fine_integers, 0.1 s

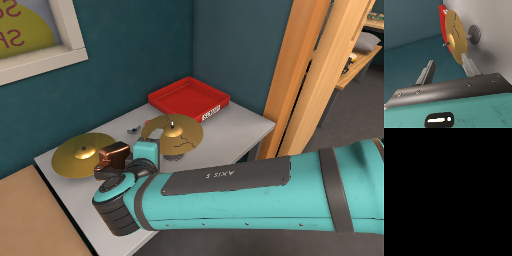R 597 -115 161, 30 -91 -29, -10 28 -96, 64. Camera 329 242 587, 33 -69 -64, -89 -45 2
59703,-11503,16079,-3878,23534,-17429,6431

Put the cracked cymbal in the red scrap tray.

59772,-12360,11311,-3162,20961,-20335,6431
